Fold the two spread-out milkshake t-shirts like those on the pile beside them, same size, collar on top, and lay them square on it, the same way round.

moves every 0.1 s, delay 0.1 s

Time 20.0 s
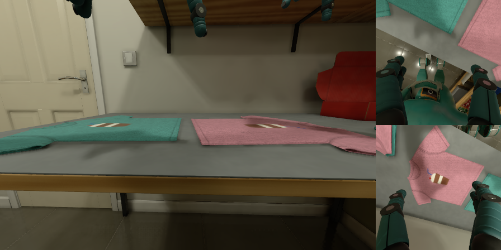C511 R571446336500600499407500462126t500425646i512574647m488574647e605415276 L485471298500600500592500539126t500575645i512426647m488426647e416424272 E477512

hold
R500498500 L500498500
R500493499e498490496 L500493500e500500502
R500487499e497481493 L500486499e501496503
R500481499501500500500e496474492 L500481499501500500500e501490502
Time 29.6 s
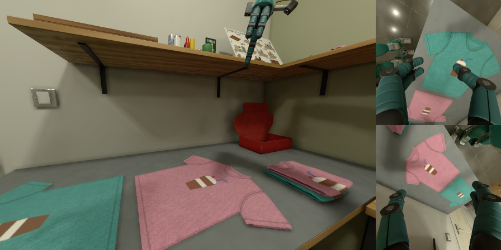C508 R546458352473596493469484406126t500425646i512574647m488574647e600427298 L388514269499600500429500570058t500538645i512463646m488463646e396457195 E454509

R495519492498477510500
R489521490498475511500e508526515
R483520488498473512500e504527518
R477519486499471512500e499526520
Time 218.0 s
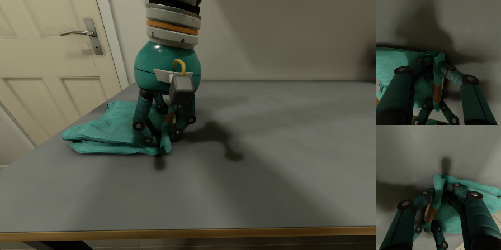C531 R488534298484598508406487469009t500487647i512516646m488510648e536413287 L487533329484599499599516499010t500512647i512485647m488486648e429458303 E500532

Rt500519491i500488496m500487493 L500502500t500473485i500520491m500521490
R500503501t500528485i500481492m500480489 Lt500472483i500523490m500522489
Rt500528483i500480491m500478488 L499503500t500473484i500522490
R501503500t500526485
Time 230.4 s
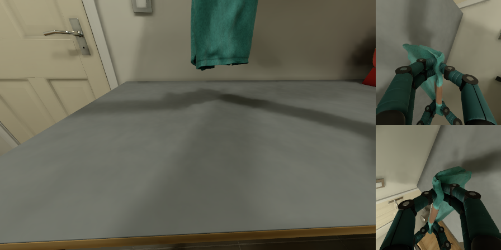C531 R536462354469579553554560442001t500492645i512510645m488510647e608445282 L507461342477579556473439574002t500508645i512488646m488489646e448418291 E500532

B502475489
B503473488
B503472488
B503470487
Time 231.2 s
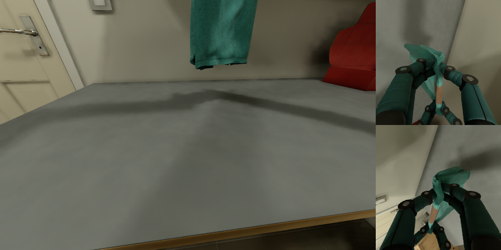C531 R536462354469579553554560442001t500492645i512510645m488510647e607445282 L508461342477579556473439574002t500508645i512488646m488489646e446418291 E500532

B504463484
B504462483
B504461483
B504460483
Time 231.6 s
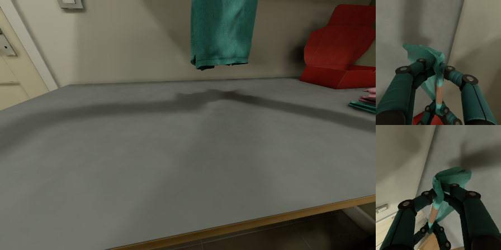C531 R536462354469579553554560442001t500492645i512510645m488510647e607445282 L507461342477579556473439574002t500508645i512488646m488489646e446418291 E500532

B503460483
B503460482
B504460482
B504459482
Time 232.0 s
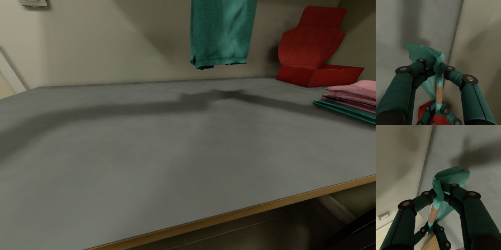C531 R536462354469579553554560442001t500492645i512510645m488510647e606445282 L507461342476579556473439574002t500508645i512488646m488489646e446418291 E500532

B504460482
B504461483
B504461483
L498500500 B504461483
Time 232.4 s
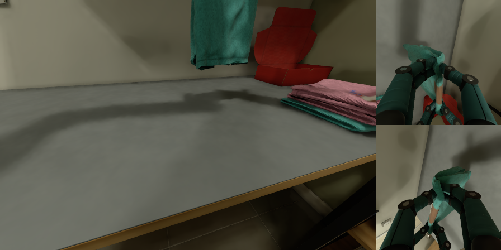C531 R536462354469579553554560442001t500492645i512510645m488510647e607445282 L507461342476579556473439574002t500508645i512488646m488489646e446418291 E500532

B504462483
B503463484
B503465485
B503466485
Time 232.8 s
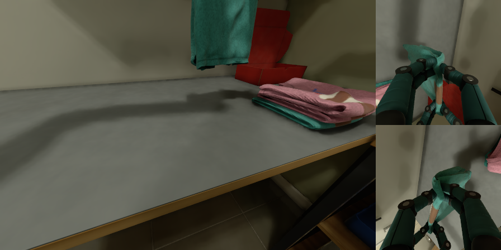C531 R536462354469579553554560442001t500492645i512510645m488510647e607445282 L508461342476579556473439574002t500508645i512488646m488489646e446418291 E500532

B503468486
B503469487
B503471487
B503473488
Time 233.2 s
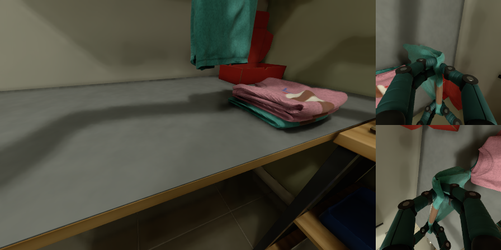C531 R536462354469579553554560442001t500492645i512510645m488510647e607445282 L508461342476579556473439574002t500508645i512488646m488489646e447418291 E500532

B503475489
B503477490
B502479491
B502482492
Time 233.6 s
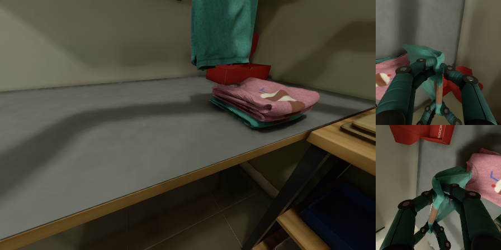C531 R536462354469579553554560442001t500492645i512510645m488510647e608445282 L508461342476579556473439574002t500508645i512488646m488489646e447418291 E500532

B502484493
B501486494
B501489495
B501492496
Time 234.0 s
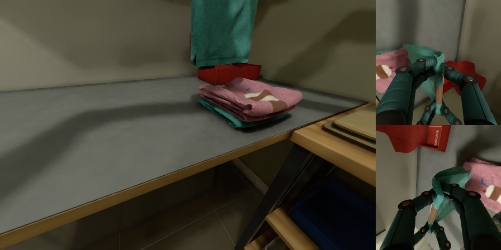C531 R536462354469579553554560442001t500492645i512510645m488510647e608445282 L508461342476579556472439574002t500508645i512488646m488489646e448418292 E500532

B501494497
hold
hold
hold
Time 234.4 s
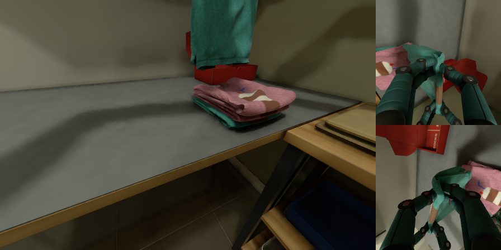C531 R536462354469579553554560442001t500492645i512510645m488510647e609445281 L508461342476579556473439574002t500508645i512488646m488489646e449418292 E500532

R499500500500500500500 L499500500500500500500
hold
hold
hold
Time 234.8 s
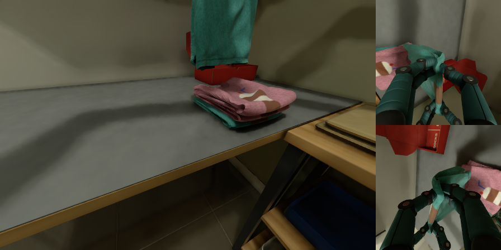C531 R536462354468579553555560442001t500492645i512510645m488510647e609445281 L508461342476579556472439574002t500508645i512488646m488489646e449418292 E500532

hold
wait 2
E488488
E465465
E441441
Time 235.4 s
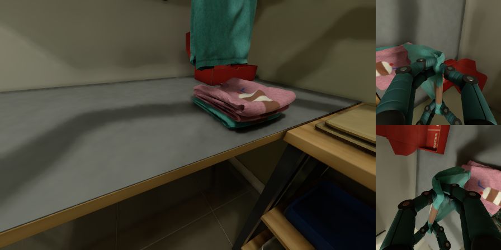C531 R535462354468579552555560443001t500492645i512510645m488510647e609445282 L507462342476579556471439574002t500508645i512488646m488489646e449418291 E500531

E433433
E447447
hold
hold
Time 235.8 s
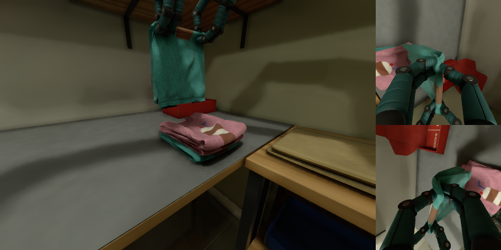C517 R503468358456579543568560458001t500492645i512510645m488510647e592451306 L479467340463579549455439565002t500508645i512488646m488489646e435424276 E485517

hold
hold
hold
hold
R499500502 L499500501
